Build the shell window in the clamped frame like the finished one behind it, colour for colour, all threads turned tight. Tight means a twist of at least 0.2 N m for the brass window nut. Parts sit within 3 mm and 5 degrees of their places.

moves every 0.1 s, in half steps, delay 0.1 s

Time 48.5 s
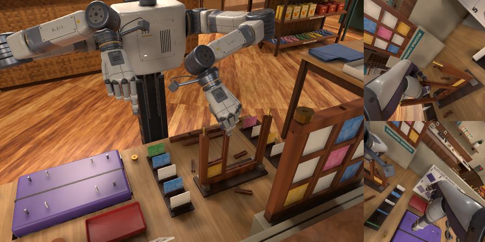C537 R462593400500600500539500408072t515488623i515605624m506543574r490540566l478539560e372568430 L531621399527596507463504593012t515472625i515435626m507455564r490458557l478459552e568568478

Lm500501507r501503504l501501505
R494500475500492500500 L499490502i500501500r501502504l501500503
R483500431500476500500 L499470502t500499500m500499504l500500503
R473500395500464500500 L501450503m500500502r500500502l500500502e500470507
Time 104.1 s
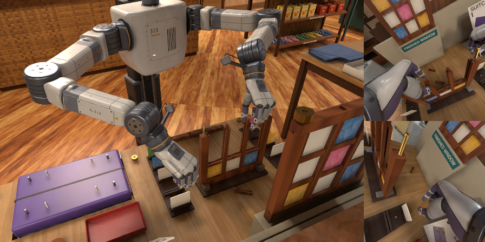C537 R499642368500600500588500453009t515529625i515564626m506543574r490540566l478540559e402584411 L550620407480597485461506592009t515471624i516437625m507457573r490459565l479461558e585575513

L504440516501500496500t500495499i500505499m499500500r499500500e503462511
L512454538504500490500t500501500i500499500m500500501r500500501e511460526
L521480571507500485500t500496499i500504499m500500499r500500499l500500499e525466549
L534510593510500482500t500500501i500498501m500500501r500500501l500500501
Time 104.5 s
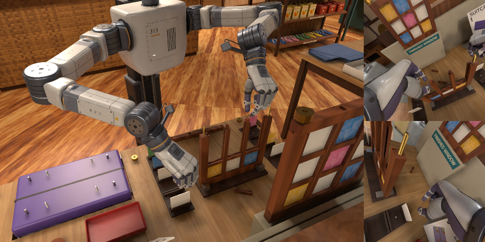C537 R498642368500600500588500453009t515529625i515564626m506543574r490540566l478540559e402584411 L552611414486598488462506592005t515468623i516440624m506457573r490460565l479461559e587568518

L541534600512500480500t500499500i500501500m499500500r499500500l500499500
L549554586513500479500t500495499i500504499m500500497r500500498l500499498
L555572563515500480500t500501501i500498501m500500501r500500501l500500501
L564582538513500479500r500500501l500500501
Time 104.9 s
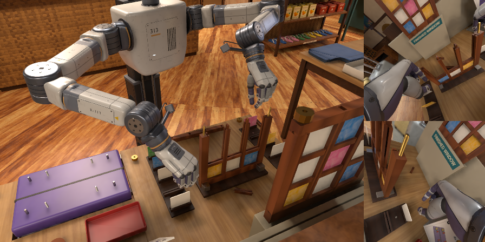C537 R499641368500600500589500453009t515529625i515564626m506543574r490540566l478540559e402584411 L562620431499600495462504592000t516465623i516443624m506457572r490460564l479460558e593569529

L570588518513500479500m500500502e507522510
L572590503513500479500t500501500
L571590490513498479500
L563592476512498478500
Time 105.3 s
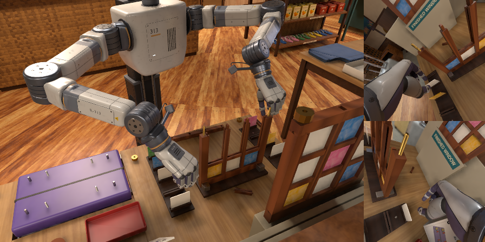C537 R498641368500600500588500453009t515529625i515564626m506543574r490540566l478540559e402584411 L576637433513599504462501592006t515468625i516438626m506457574r490460566l478461560e594575529

L554594464510500479500e480536450
L542584463509500483500
L526560469504500490500
L513532482
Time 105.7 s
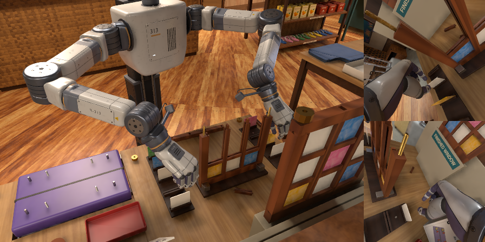C537 R498642368500600500588500453009t515529625i515564626m506543574r490540566l478540559e402584411 L585653427523597510462499592006t515468624i516438626m506457574r490460566l478461560e590582520

L504512493
hold
hold
hold
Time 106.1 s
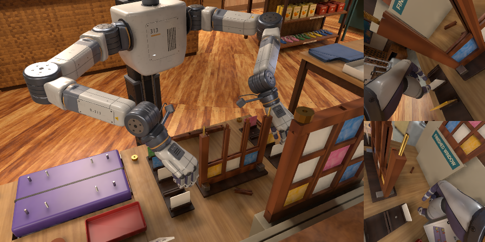C537 R499641368500600500589500453009t515529625i515564626m506543574r490540566l478540559e402584411 L586655426524597510462500592006t515468624i516438626m506457574r490460566l478461560e590583520

hold
L500518500
L500534500
L499540499501500499500
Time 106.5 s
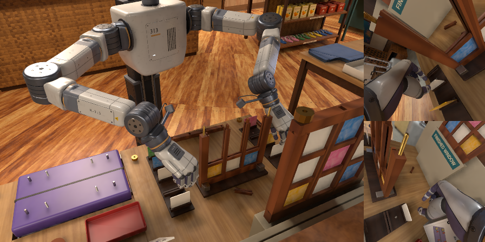C537 R498641368500600500588500453009t515529625i515564626m506543574r490540566l478540559e402584411 L585658426524597510462500592006t515468624i516438626m506457574r490460566l478461560e589585519

L500526497t500495500i500506500
L500514500
L500506500t500495500i501507500
Lt500495500i501507500
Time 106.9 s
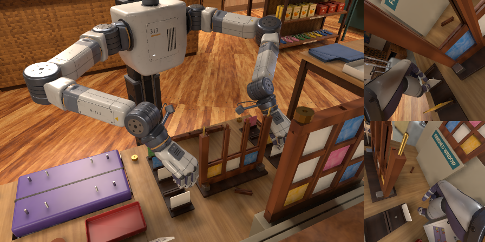C537 R498642368500600500588500453009t515529625i515564626m506543574r490540566l478540559e402584411 L586661426525596510462500592000t515463624i516444626m506457574r490460566l478461560e589587518

Lt500496500i501506499
Lt499496500
Lt500498499
Lt501494498i501507498m500500499r500500499l501500499
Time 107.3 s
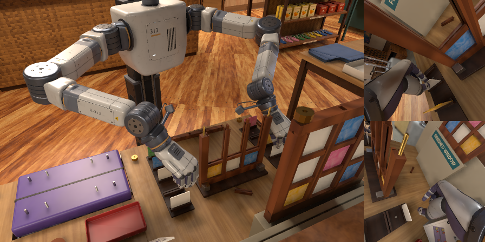C537 R498642368500600500588500453009t515529625i515564626m506543574r490540566l478540559e402584411 L586662426525596510462500592000t515461625i517447626m506457574r490460566l478461560e589587518

L500488500t501490496i502511496m500500497r500500497l501500497
L500464500t501489496i502512496e503472503
L497432508499498501500t501488496i502512496m500500497r500500497
L490404521497496500500m500500497r500500497l501500498
